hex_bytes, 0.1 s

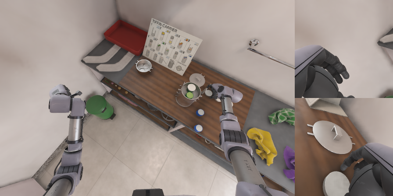R 505 828 369, 0 100 2, -5 -2 100, 45, tips 15 5 124, 24 87 126, 5 43 74, -11 40 66, -27 38 59. L -471 621 268, -18 97 18, 68 26 -69, 32, tips 15 -23 124, 23 -71 125, 5 -71 125, -13 -71 121, -33 -71 109. Base. Camera 856, 0 93 36, 100 0 0

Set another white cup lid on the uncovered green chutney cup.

8008008008008008008A07FE8148008037E880B800800800800800800800800800800800800800800800AA5800800800800800800800800800800800800800800800800800800
